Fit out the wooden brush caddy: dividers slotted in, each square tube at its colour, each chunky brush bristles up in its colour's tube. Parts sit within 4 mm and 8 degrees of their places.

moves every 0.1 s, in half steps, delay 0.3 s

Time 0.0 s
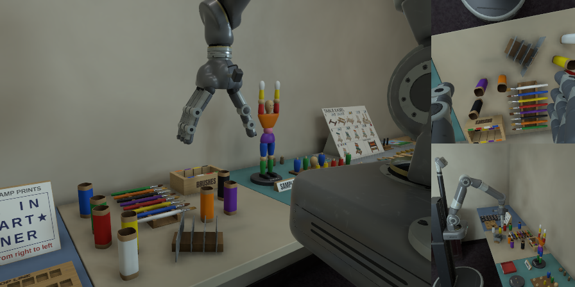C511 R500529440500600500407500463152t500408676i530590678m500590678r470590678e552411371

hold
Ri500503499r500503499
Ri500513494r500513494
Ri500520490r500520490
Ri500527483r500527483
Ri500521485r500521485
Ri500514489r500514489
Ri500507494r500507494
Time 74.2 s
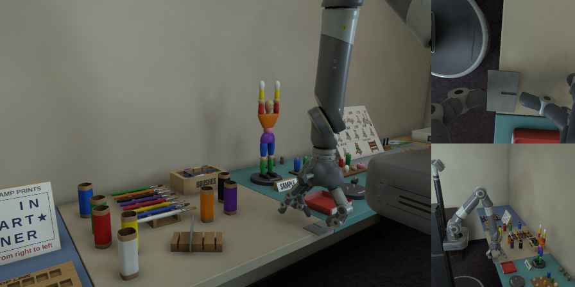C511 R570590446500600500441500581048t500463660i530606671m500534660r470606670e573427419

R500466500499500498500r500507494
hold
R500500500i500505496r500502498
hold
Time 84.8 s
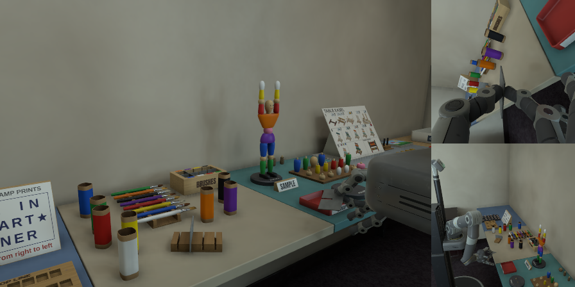C511 R584571441413534536541590514000t500488676i530599675m500510678r470598675e642450438

R500472500519462478500i500502499m500494498
R497474502520460480500m500493497
R492480505520462480500t500504498m500494498
R489486509519462478500i500501499r500501500
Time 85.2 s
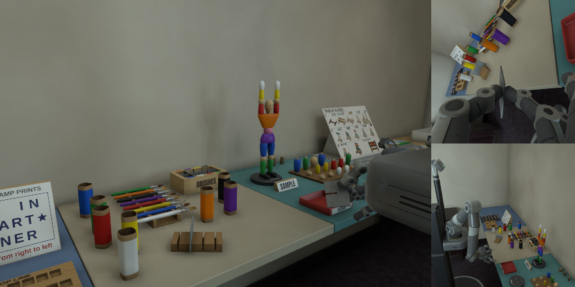C511 R585564440412546514547577543000t500488676i530599674m500510678r470599674e630435431

R486488511519462478500
R481492512519462478500r500501499
R480494513519462478500
R480494513520462480500
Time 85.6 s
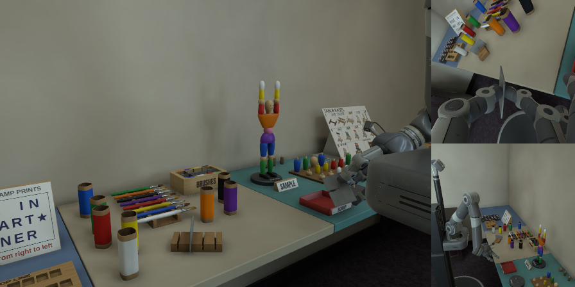C511 R584560440419559497542560568000t500488676i530601673m500510678r470601673e619424422

R480494513520462480500
R480494513519462478500
R480494513519462478500
R480494513519464478500
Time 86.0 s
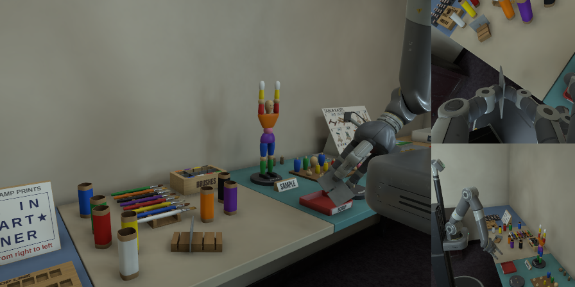C511 R580558443433573485527543586000t500488676i530602673m500510678r470602672e609418415

R480494513519464478500
R479496511520462480500
R479496511520462480500t500505498
R479494511519462478500
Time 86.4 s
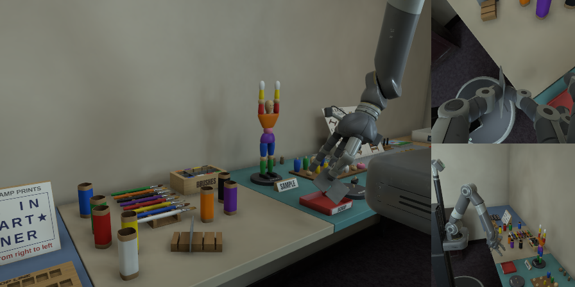C511 R576558445449584480509528596000t500488676i530602673m500510678r470602672e601414408

R479494511519462478500
R479496511519462478500
R479496508519462478500
R479496508521464477500
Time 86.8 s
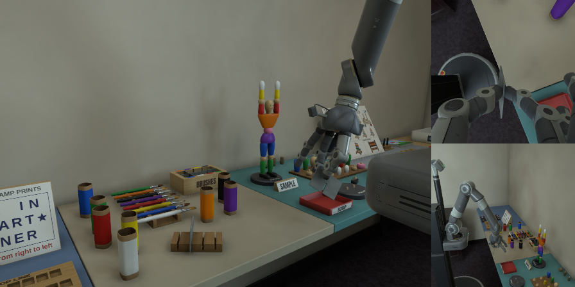C511 R572557448469593482483513598000t500488676i530602673m500510678r470602672e595412402

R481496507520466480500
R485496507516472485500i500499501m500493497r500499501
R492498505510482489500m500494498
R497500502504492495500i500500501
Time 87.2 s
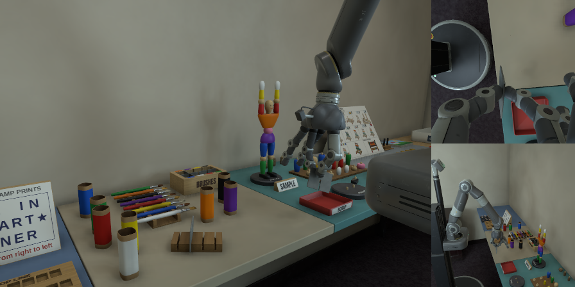C511 R568556451492599492454503589000t500488676i530602673m500510678r470602672e590410396

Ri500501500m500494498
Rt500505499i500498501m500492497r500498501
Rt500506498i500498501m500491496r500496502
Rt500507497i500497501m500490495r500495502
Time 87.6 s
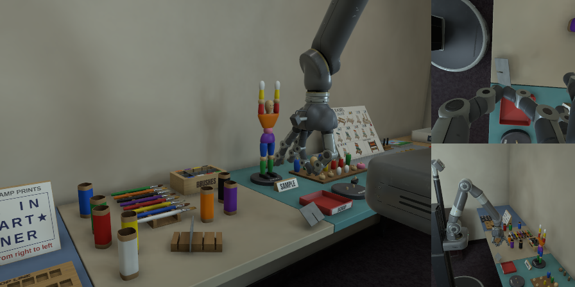C511 R565555452501600500441500581000t500489675i530602673m500508678r470601673e587410394

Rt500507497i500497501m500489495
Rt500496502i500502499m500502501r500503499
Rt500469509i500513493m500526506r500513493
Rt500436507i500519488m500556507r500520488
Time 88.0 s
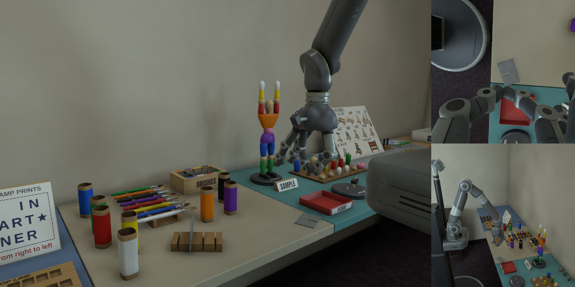C511 R565555452501600500441500581000t500489675i530600674m500508678r470599674e587410394

Rt500433501i500520486m500564503r500523484
Rt500450495i500514489m500555495
Rt500471492i500509493m500534492
Rt500483493
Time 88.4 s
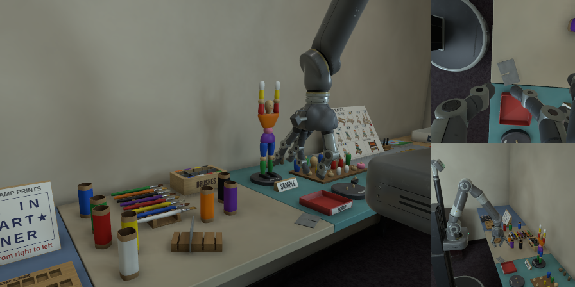C511 R565555452500600500441500581047t500463684i530610669m500533684r470608669e588410394

Rt500488495
R500502500500498500500t500498498m500498499
R500516504500494500500t500509499m500489500
R498536508500490500500m500488500
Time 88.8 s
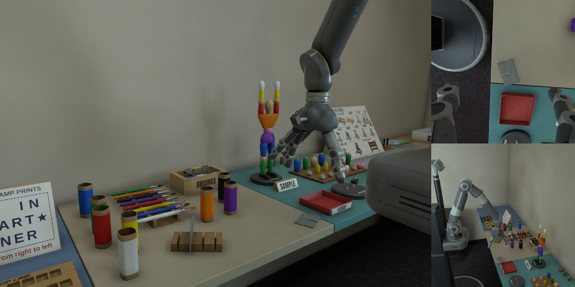C511 R565555452500600500441500581148t500415679i530624658m500587680r470624658e588410394

R497568514500480500500t500511499m500489499
R498596515500470500500t500508499m500490499
R498606515500464500500t500508500m500489500
R497602514501466502500t500506500m500488500
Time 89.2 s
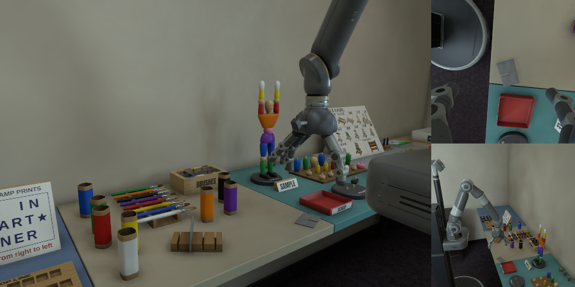C511 R566558453501600500439501579143t500415677i530625657m500582679r470624657e586412397

R499582510501474502500t500507500m500487500
R499556506503484501500t500507500m500488500
R499526503t500508499m500488500
Rt500508499m500488499
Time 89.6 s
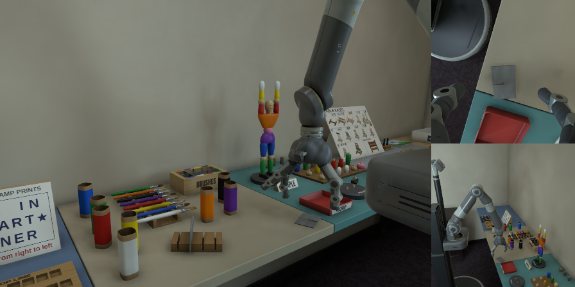C511 R565581456501600499420501561117t500426676i530625657m500566678r470624657e579423417

R502500499500500500500t500509499m500488494
R500500500t500509500m500488488
Rt500510501m500489485
Rt500510500m500496492
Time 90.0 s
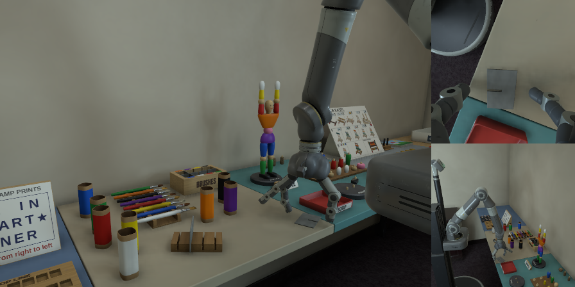C511 R565589457501600500416501555096t500434676i530625657m500553678r470624657e577428423

Rt500510499m500497495
Rt500511492
Rt500512487
Rt500511486
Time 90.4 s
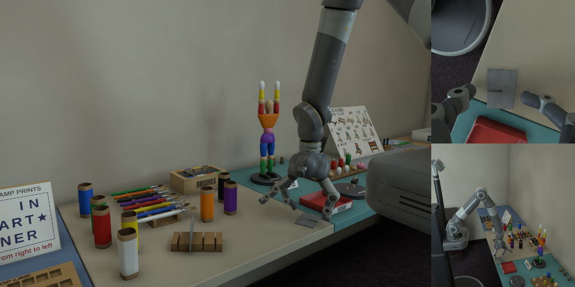C511 R565589457501600500416501555068t500445676i530625657m500536663r470624657e577428423

Rt500506497i500499501m500497498r500499501
Rt500499501i500499500m500500499r500500499
Rt500500497i500499500m500501500
Rt500500499i500499500m500499500r500500499
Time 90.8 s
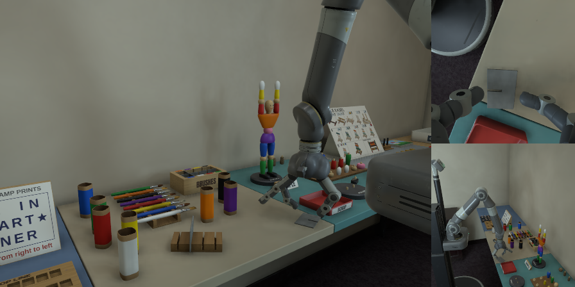C511 R565589457501600500416501555051t500460665i530625657m500535661r470624657e577428423

Rt500500498i500502499m500501501r500501499
R500502500t500501497m500501500
R502512499t500501497r500500501
R503522501r500500501
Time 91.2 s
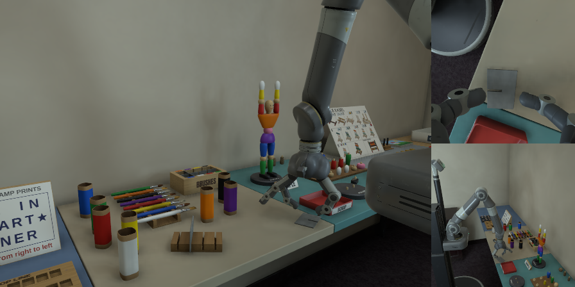C511 R565589457501600500416501555049t500462661i530623658m500534661r470624657e577428423

R501528502
R500528500
R500526500
R502522499
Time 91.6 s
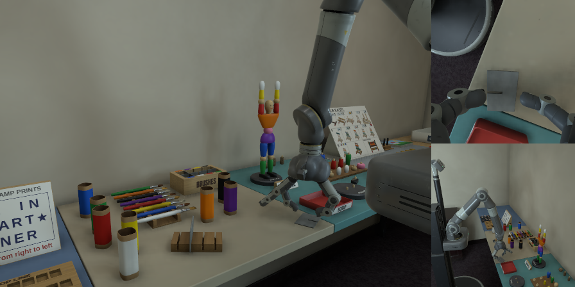C511 R565592457501600500416501555049t500463659i530625657m500535661r470625657e577430425

R500512500
hold
hold
hold
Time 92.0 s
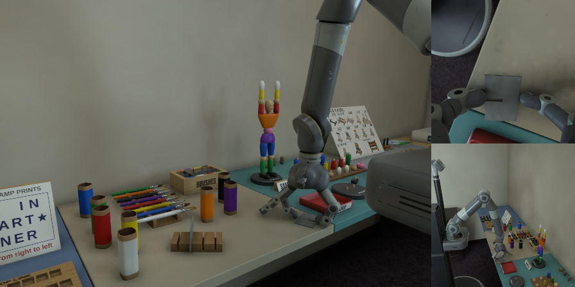C511 R565598457501600500416501555049t500463659i530624657m500535661r470624657e575434429

hold
Rm500501501
hold
hold
R500502500
Rm500501501
hold
Rm500501502
Rt500505499m500495500
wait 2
R502500499t500499500i500499500m500497499
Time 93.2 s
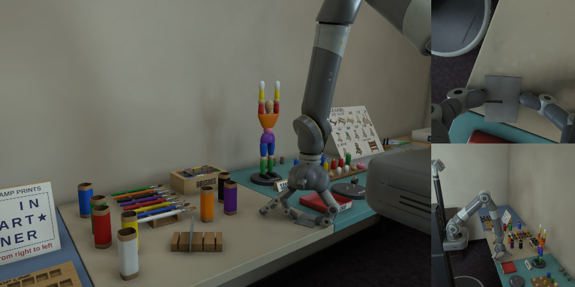C511 R565598457501600500416501555049t500463659i530624657m500535660r470624657e575435429

Rt500501499i500496503m500495498r500496503
Ri500494505r500493506
Ri500496503r500493506
R500502500i500496503r500492506
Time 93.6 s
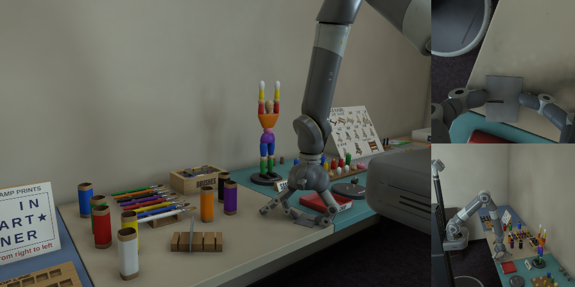C511 R565598457501600500416501555046t500464659i530623658m500533661r470624657e575435429

Rr500495504
hold
Ri500498501r500495503
Rr500497502
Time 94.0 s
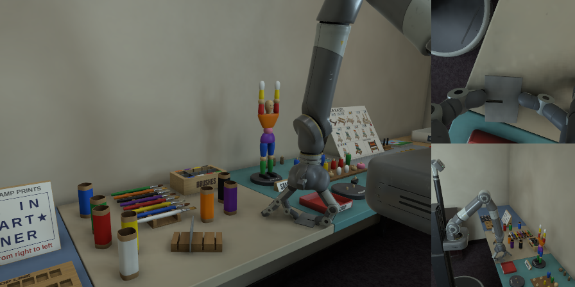C511 R565598457500600500416500555046t500463658i530617664m500533660r470617663e576434429

Rr500496503
R503502498i500499501m500496499r500493504
R503496498r500494504
R503490498
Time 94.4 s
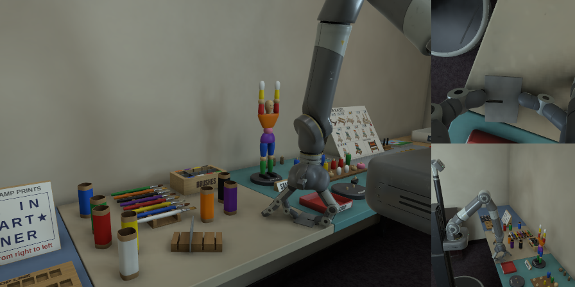C511 R565597458499600501416499555046t500463658i530614665m500533660r470615665e576434429

R502486499r500494504
R499482498499498498500
R493482493500490500500
R485486484499482498500
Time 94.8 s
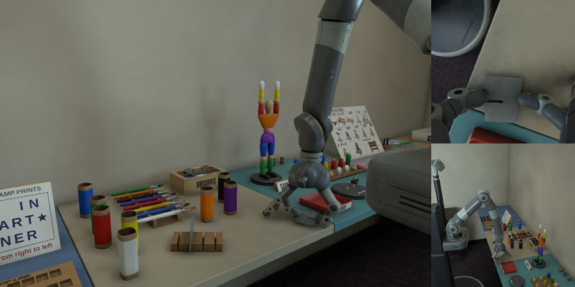C511 R565596457500600500416500555046t500463658i530613667m500532660r470610668e576433428

R474488471499468498500
R466490462500454500500
R466492462500448500500
R467494464499448498500
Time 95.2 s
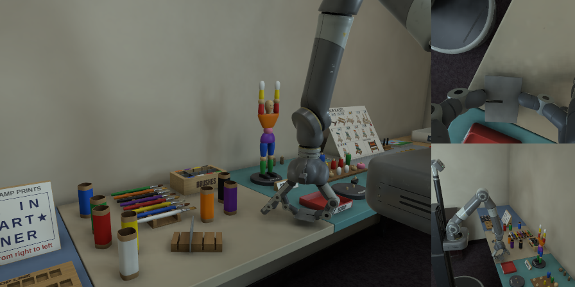C511 R563592455501600500411501545046t500463658i530613667m500532660r470606671e576431425

R470494467499448498500
R472496468500448500500
R473496470500450500500
R473496470500450500500
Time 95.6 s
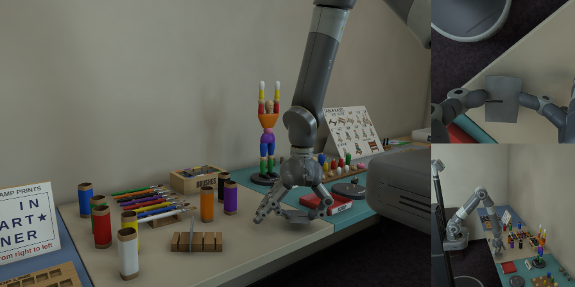C511 R555591446502600500400502507046t500463658i530613667m500532660r470606671e573428420

R473496470500448500500
R474498471500448500500
R474498471500450500500
R473498472500450500500
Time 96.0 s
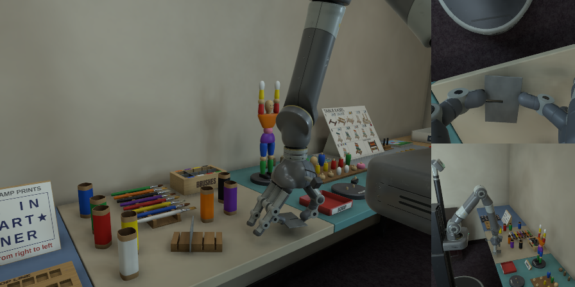C511 R549590439502600501405502467046t500463658i530613667m500532660r470606671e571427417

R473498472500448500500
R473498470498448501500
R473498470498448501500
R473500470500450500500
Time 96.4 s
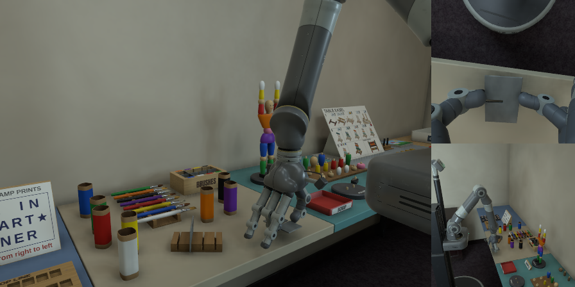C511 R543589433501600502426502433046t500463658i530613667m500532660r470606671e568426414

R471502466499450498500
R470502464499448498500
R468502466500448500500
R466506462500450500500
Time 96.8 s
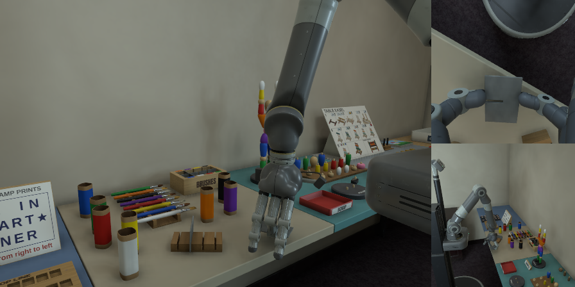C511 R537589426501600502459502409046t500463658i530613667m500532660r470606671e566426413

R470512467500458500500
R477516475500468500500
R489510486498484501500
hold
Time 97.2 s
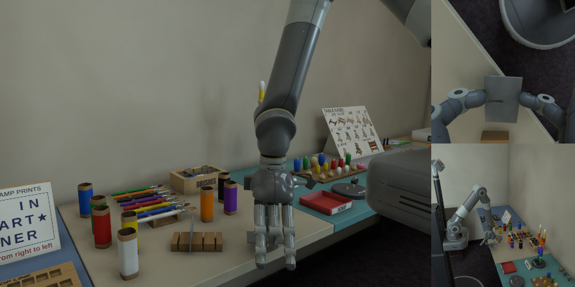C511 R530590418501600502497502400046t500463658i530613667m500532660r470606671e562427411

hold
R500500500500500500500
R500500500
R501506502
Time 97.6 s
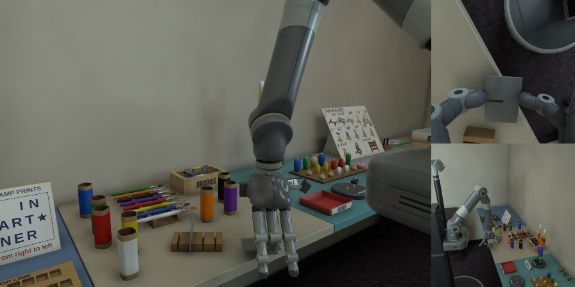C511 R528592415500600501508501400046t500463658i530613667m500532660r470606671e559429411

R503516501
R502524499
R500526500
R501518502
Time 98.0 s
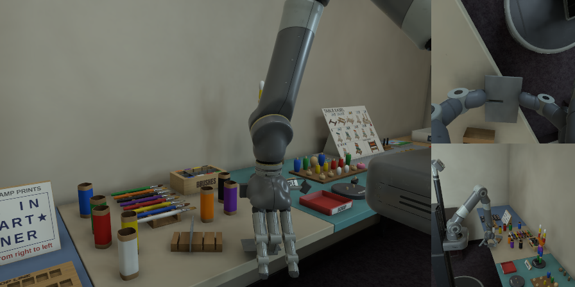C511 R528593415500600501508501400046t500463658i530613667m500532660r470606671e558430411

hold
hold
hold
Rt500503499m500497499r500499500
